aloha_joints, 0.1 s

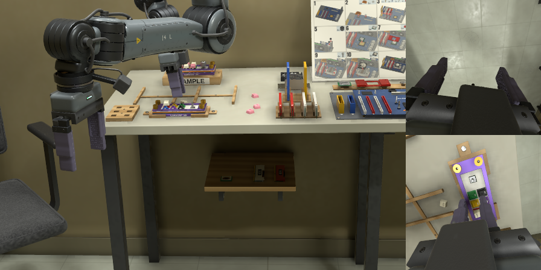R joints 49 22 -97 89 -70 -30 -36, 298 -89 65, -13 -2 -99, -16 99 0, 25. L joints 0 2 70 101 5 -103 -75, 167 627 169, 0 0 -100, 0 -100 0, 94. Torso joints 584. Base. Camera -471 1595 616, 36 -87 -35, -93 -37 -5
[-0.008, 0.037, 1.218, 1.760, 0.092, -1.793, -1.308, 1.00, 0.861, 0.387, -1.694, 1.547, -1.221, -0.530, -0.626, 0.27, 0.584, 0.000, 0.000, 0.000]

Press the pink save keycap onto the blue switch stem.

[-0.008, 0.037, 1.217, 1.760, 0.092, -1.793, -1.307, 1.00, 0.789, 0.464, -1.683, 1.686, -1.210, -0.612, -0.428, 0.28, 0.584, 0.000, 0.000, 0.000]
